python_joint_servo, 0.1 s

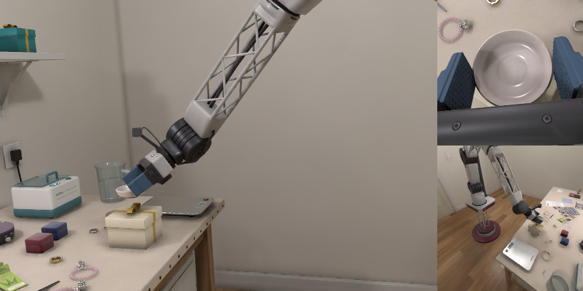R joints 14 10 39 90 95 40 51, 920 -94 153, 69 49 -53, 58 -81 0, 79. Camera 379 944 437, 28 -95 -17, -96 -27 -6
arm.servo_j([0.238, 0.174, 0.680, 1.569, 1.666, 0.700, 0.895])
arm.gripper.move(0.079)

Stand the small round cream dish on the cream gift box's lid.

arm.servo_j([0.238, 0.177, 0.690, 1.569, 1.675, 0.706, 0.876])
arm.gripper.move(0.073)
